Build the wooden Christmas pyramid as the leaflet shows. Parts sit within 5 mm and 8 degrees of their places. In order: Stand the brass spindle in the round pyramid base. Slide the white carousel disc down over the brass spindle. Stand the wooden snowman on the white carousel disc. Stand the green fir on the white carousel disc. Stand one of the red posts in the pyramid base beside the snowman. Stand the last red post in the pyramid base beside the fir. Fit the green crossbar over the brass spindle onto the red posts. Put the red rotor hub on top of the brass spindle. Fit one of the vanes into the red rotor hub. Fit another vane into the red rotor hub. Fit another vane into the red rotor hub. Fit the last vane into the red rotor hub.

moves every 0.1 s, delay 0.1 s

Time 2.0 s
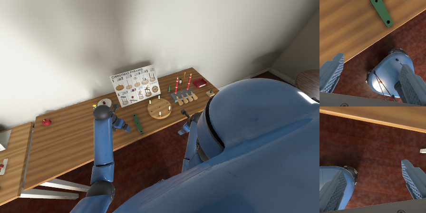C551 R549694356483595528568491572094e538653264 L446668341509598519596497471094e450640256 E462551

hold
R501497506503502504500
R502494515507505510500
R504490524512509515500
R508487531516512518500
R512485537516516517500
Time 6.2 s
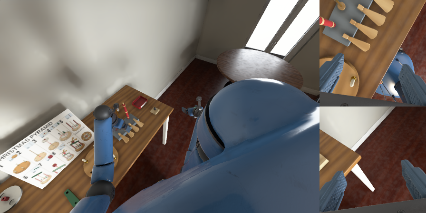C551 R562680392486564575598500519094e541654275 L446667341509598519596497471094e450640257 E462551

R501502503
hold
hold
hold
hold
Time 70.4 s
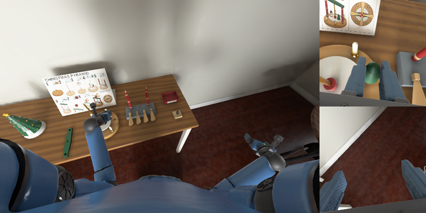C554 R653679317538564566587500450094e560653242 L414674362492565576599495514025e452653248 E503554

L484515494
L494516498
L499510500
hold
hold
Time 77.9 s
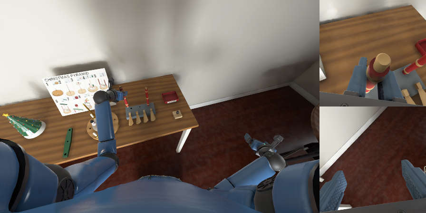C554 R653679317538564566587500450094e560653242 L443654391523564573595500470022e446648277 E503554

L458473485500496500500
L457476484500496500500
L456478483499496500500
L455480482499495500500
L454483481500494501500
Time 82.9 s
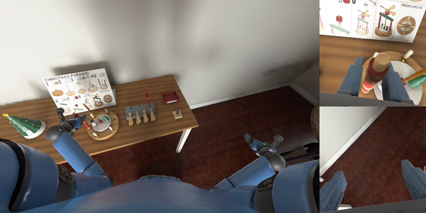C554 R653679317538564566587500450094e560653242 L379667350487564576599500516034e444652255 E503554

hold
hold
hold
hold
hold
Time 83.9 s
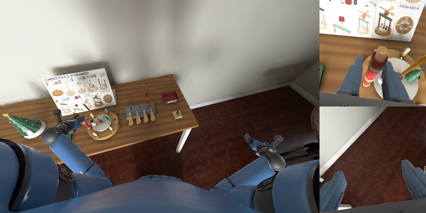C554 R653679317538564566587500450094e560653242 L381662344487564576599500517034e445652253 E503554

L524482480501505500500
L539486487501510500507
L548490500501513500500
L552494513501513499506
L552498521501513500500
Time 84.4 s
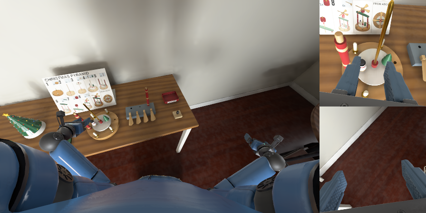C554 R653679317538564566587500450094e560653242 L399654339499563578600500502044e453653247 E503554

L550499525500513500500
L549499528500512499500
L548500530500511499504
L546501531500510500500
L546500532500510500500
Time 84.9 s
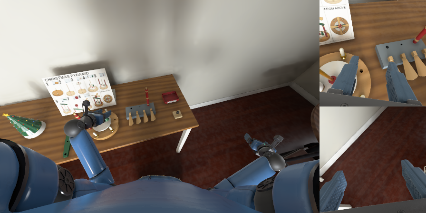C554 R653679317538564566587500450094e560653242 L426654353516563576598500480048e453653246 E503554

L546500533500510500500
L545501533500510500500
L545502533500510500500
L545502533500509500500
L545502533500509499500
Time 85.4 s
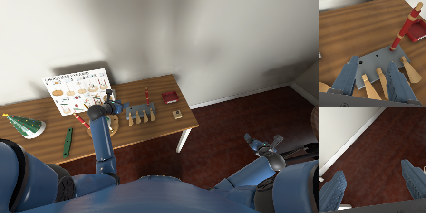C554 R653679317538564566587500450094e560653242 L451654370529564571593500462048e450652257 E503554

L544502533500509500500
L544502533499509500500
L543503531500508500500
L535504525500507500500
L524503519500505500500
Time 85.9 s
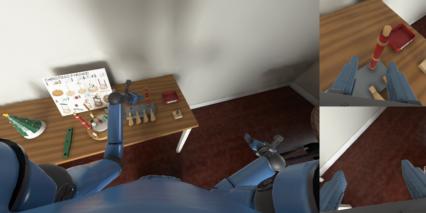C554 R653679317538565566587500450094e560653242 L474656387540564565585500448048e452649273 E503554

L512501510
L504500503
hold
hold
hold
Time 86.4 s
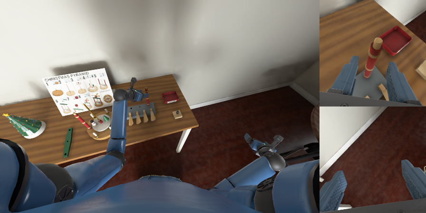C554 R653679317538564566587500450094e560653242 L479657391542564564584500445048e453647279 E503554

hold
hold
L499501500
hold
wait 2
L506507508
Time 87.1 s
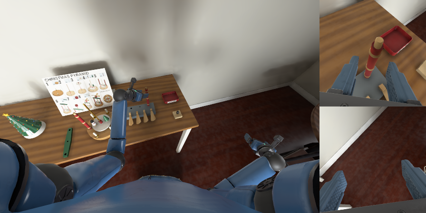C554 R653679317538564566587500450094e560653242 L479657391542564564584500446048e453647279 E503554

L511515516
L512518518
L511516516
L509513512
L506508509
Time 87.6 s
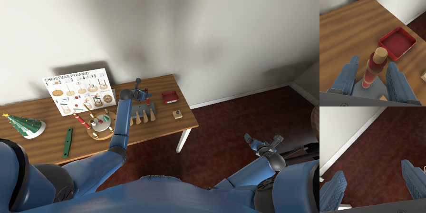C554 R653679317538565566587500450094e560653242 L484665399542564564584500445048e454646283 E503554

L502504504
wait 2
L500499500500500500460
L501500500500500500460
L501500500500500500460
hold
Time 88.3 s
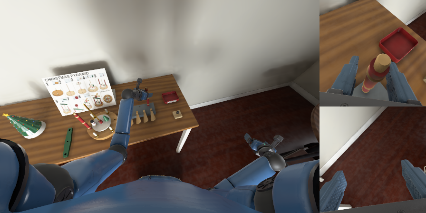C554 R653679317538564566587500450094e560653242 L485666401542564564584500445048e455645285 E503554

L499499500500500500460
L499499500500500500472
hold
hold
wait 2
L500489499
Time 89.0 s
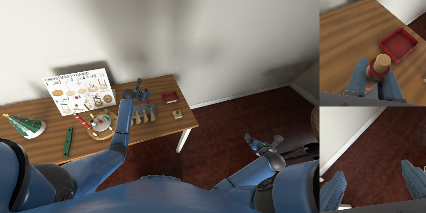C554 R653679317538564566587500450094e560653242 L485666401542564564584500445022e455645285 E503554

L499479499
L494479497500499500500
L486485493499497500500
L472488486499494500500
L460489481499491501500
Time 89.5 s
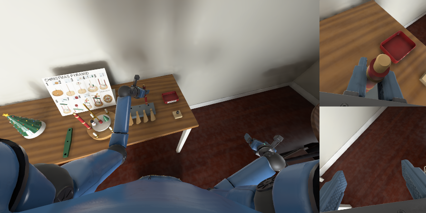C554 R653679317538565566587500450094e560653242 L481658399540565565586500448022e454645285 E503554

L453490478499489501500
L451490477499488500500
L450491476500487500500
L450493477501487500500
L450498477502487499500
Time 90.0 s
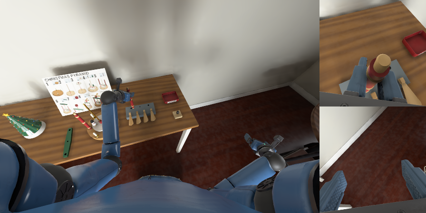C554 R653679317538564566587500450094e560653242 L455652386524565572595500468022e450649274 E503554

L449502476503487499500
L450507475502489500500
L453510474500492501500
L460511477499494501500
L469512482498495500500
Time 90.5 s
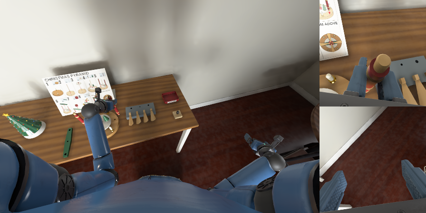C554 R653679317538564566587500450094e560653242 L428655373510563577599500487022e448652261 E503554

L481513490
L493514496
L499509499
hold
hold
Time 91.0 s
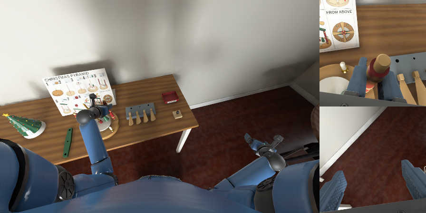C554 R653679317538564566587500450094e560653242 L421661369508564576600499491022e448652256 E503554

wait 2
L500500500
L500501500
L500502499
L500503499
L500505500
L500505500
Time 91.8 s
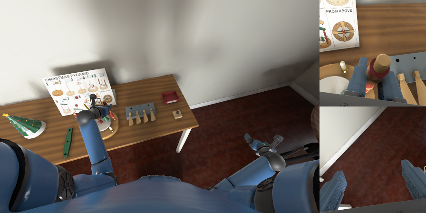C554 R653679317538564566587500450094e560653242 L421662368508564576600500491022e448652256 E503554

L500505499
L500505499
L500505500
L500505500
L500504500
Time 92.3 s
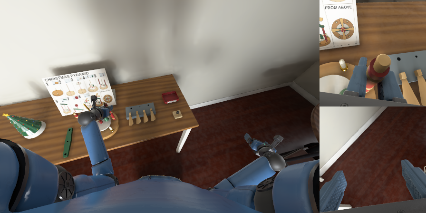C554 R653679317538564566587500450094e560653242 L421665368508564576600500491022e449653255 E503554

L500502500
hold
hold
L500500500500500500512
hold
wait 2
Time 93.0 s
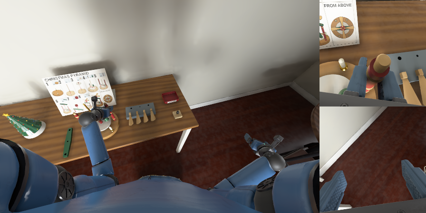C554 R653679317538564566587500450094e560653242 L421667369508564576600500491022e449653255 E503554

hold
hold
hold
hold
hold
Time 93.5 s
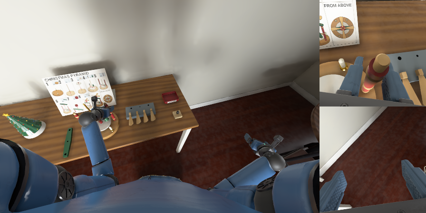C554 R653679317538564566587500450094e560653242 L421667369508564576600500491034e449653255 E503554

L499491490
L498484481
L498483479
L498485480
L493491477
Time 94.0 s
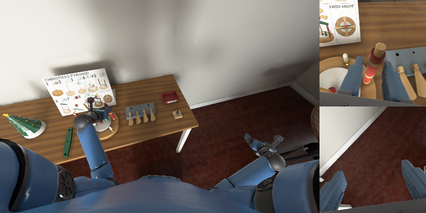C554 R653679317538564566587500450094e560653242 L420660361507564576600500491034e450653252 E503554

L486499473500501500506
L477504468500500500500
L470508464500499500511
L465510464500498500500
L462512466500496500505
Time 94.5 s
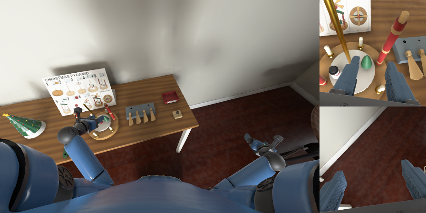C554 R653679317538564566587500450094e560653242 L409661344507564576600499491045e454653245 E503554

L460514470500494500500
L458516474500493500505
L456518477499493501500
L455519479499492501503
L454520482500491500500
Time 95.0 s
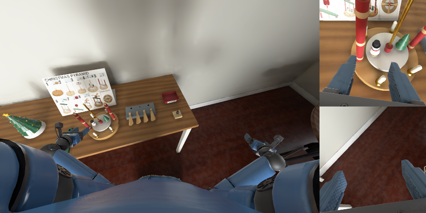C554 R653679317538564566587500450094e560653242 L386670329498564577600500502058e455653246 E503554

L453521484500490500500
L453522487499490500500
L454524489499491501500
L455526490500492501500
L458526492500492500500
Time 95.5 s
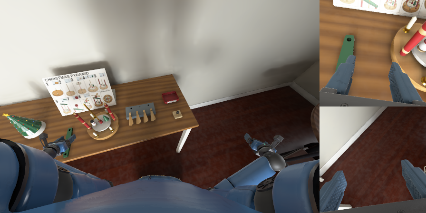C554 R653679317538564566587500450094e560653242 L360682321486564576598500519058e445653250 E503554

L468523495499494500500
L479518498
L490510500500498501500
hold
hold
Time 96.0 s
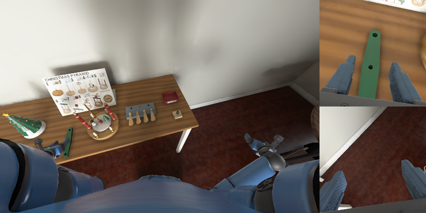C554 R653679317538564566587500450094e561653242 L348692319480564574596500526058e436651252 E503554

L500499500499500500500
hold
hold
L498509505
L497518510
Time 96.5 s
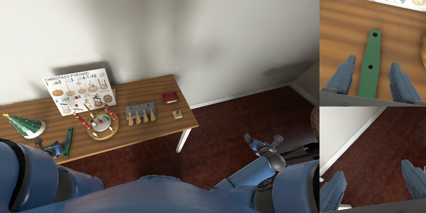C554 R653679317538564566587500450094e560653242 L348692319480564574596500527058e436651252 E503554

L497519510
L497516508
L498513506
L499510504
L500505502
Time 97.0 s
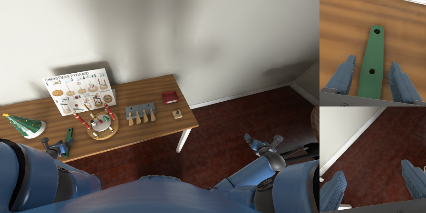C554 R653679317538564566587500450094e560653242 L346701324480564574596500526058e433651254 E503554

hold
L500500500
L500500500500500500460
L500500500500500500460
L500500500500500500460
hold
L500500500500500500460
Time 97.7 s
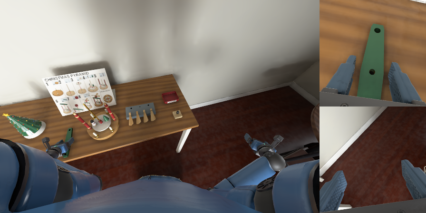C554 R653679317538564566587500450094e560653242 L346702324480564574596500526049e432650255 E503554

L500499500500500500463
hold
hold
L500500499
hold
hold
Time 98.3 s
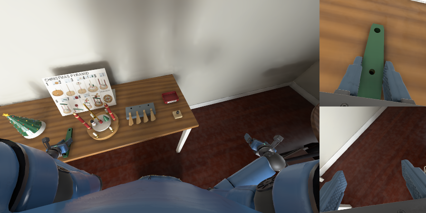C554 R653679317538564566587500450094e560653242 L346702324480564574596500526036e432650255 E503554

L501491499500501500500
L502483497500502500500
L508479491499506500500
L516478485499511499500
L525476482499515499500
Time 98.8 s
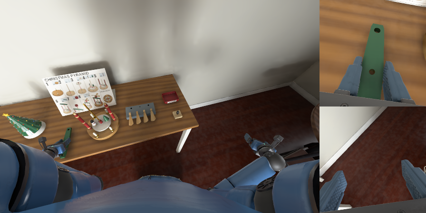C554 R653679317538564566587500450094e560653242 L349695321485565574598500520036e433651254 E503554

L532473483499518500500
L539472486499519500500
L545472490499519500500
L549473495500519499500
L551474499500518499500
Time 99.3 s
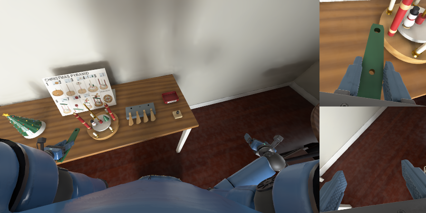C554 R653679317538564566587500450094e560653242 L369680314509567574599501487036e439652251 E503554

L552475502501516499500
L552476505501516499500
L553478507501515499500
L553479508502514499500
L553481510502513499500
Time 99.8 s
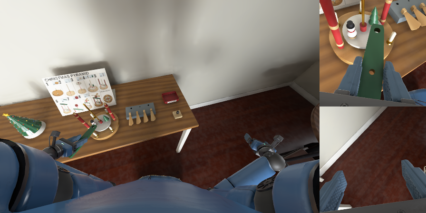C554 R653679317538564566587500450094e560653242 L397668316530566569591500460036e449653248 E503554

L553481511501513499500
L553482511501512499500
L552483512501511499500
L553483513501511499500
L553483513502511499500
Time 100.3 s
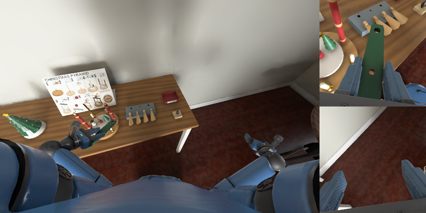C554 R653679317538564566587500450094e560653242 L426658322545565561580500440036e458653244 E503554

L552484513502511498500
L552485513501511498500
L553485512501510499500
L553485512501510499500
L553485512501510499500
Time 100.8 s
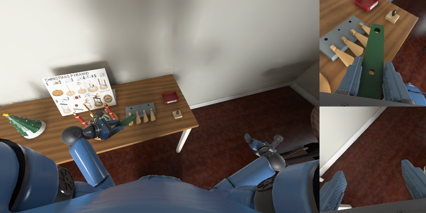C554 R653679317538564566587500450094e560653242 L455650328557564552567500426036e458652239 E503554

L553485512500509499500
L553486511500509499500
L553486510500509499500
L553486509500509500500
L553485507501509500500
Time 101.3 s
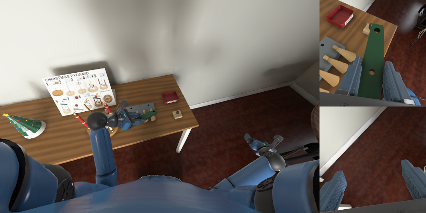C554 R653679317538564566587500450094e560653242 L484642334565564541553500415036e453653245 E503554

L554485506501508500500
L554485504500507500500
L554484502500507499500
L553483500500507499500
L552482498500505500500
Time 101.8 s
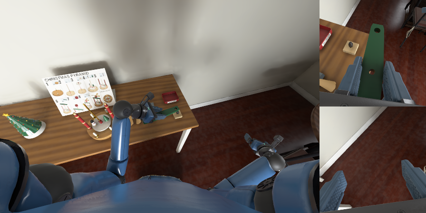C554 R653679317538564566587500450094e560653242 L513634336570564531541500409036e455652260 E503554

L550483496500504500500
L541485494500503500500
L529488494
L515492496
L504497499
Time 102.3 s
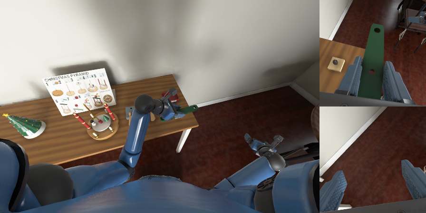C554 R653679317538565566587500450094e560653242 L534627334571565527536500407036e465649271 E503554

hold
hold
hold
B500502500
B500507500
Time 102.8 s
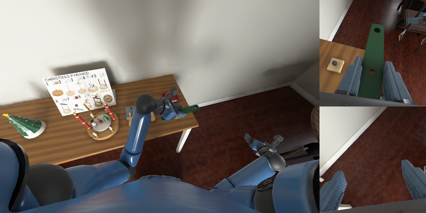C554 R653679317538564566587500450094e560653242 L534627334571564528536500407036e466649272 E503554

B499512500
B499518500
B498522500
B498527500
B498531500
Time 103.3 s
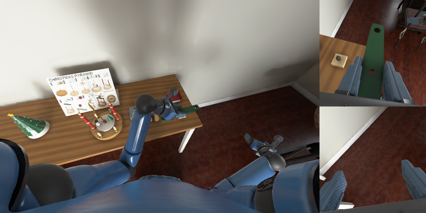C554 R653679317538565566587500450094e562653242 L534627334571564527536500407036e467649272 E503554

B498536500
B497539500
B497543500
B497547500
B497550500
